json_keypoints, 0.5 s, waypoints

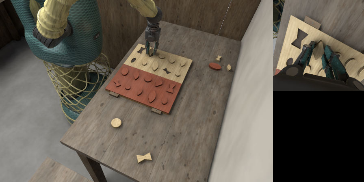R 538 83 49, 0 0 -100, 98 22 0, 33. Base. Camera 906 -813 852, -29 55 -78, 88 47 0
{"arm": {"points": [538.6, 82.3, 168.7, 512.5, 76.9, 48.7, 564.5, 88.4, 48.7]}, "base": [0.0, 0.0, 0.000]}

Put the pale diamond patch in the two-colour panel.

{"arm": {"points": [538.7, 82.4, 156.8, 517.3, 78.3, 36.8, 560.2, 87.3, 36.8]}, "base": [0.2, 0.0, 0.000]}
